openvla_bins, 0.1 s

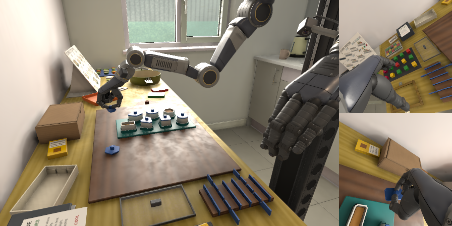R -241 -16 835, 0 91 41, -100 0 0, 2, tips 17 34 106, 18 58 108, 6 43 67, -10 40 59, -21 40 53. L 212 40 346, 1 91 41, 92 -17 36, 96, tips 15 12 123, 21 -106 124, 4 -106 125, -13 -107 122, -28 -104 102. Base. Camera 1278, -1 -91 -41

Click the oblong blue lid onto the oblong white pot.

131 129 126 128 114 122 0 128 127 128 128 128 128 128 128 128 128 128 128 128 128 128 128 128 128 128 128 128 255 128 128 128 128 128 128 128 128 128 128 128 128 128 128 128 128 128 128
